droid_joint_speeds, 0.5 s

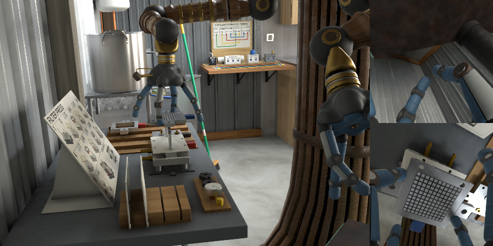R joints 35 87 -98 112 82 -85 -150, 614 -78 174, 3 -3 -100, -67 -74 0, 123, tips 0 -72 179, 116 0 177, 0 71 179, -115 0 177. L joints 83 101 -113 114 52 -75 23, 581 697 198, 21 57 -79, -94 35 0, 13, tips 0 17 179, 146 0 157, 0 -16 179, -146 0 158. Torso joints 458. Base. Camera 1141 1104 484, -43 -86 -25, -89 46 -4

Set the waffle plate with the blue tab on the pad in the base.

[0.00, -0.03, -0.03, -0.01, -0.04, 0.02, 0.00, 0.45, 0.000, 0.000, 0.000, 0.000, 0.000, 0.000, 0.000, 0.000, 0.000, 0.000, 0.000, 0.000, 0.00, 0.00, 0.00, 0.00, 0.00, 0.00, 0.00, 0.93, 0.000, 0.000, 0.000, 0.000, 0.000, 0.000, 0.000, 0.000, 0.000, 0.000, 0.000, 0.000, 0.000, 0.000, 0.000, 0.000]
